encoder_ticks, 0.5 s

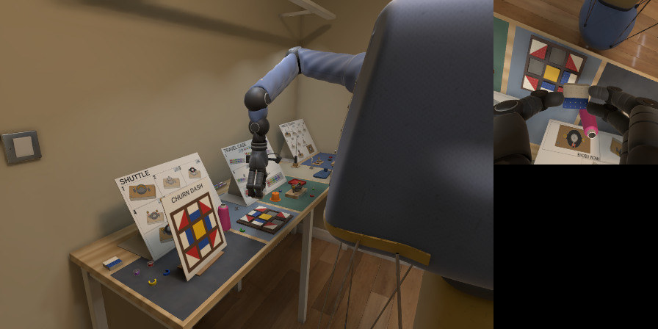R joints 105 42 -119 138 -69 -6 80, 495 -193 152, -1 1 -100, -20 98 1, 37, tips 0 -30 159, 15 29 160, -15 29 160. Torso joints 765. Base. Camera 39 738 579, 46 -84 -29, -88 -48 0
3243,2530,695,3623,1261,1983,2962,37,0,-30,159,15,29,160,-15,29,160,765,0,0,2048

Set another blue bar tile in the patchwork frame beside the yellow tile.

3142,2617,634,3627,1292,1833,3036,22,0,-27,158,15,26,159,-15,26,159,766,0,0,2048
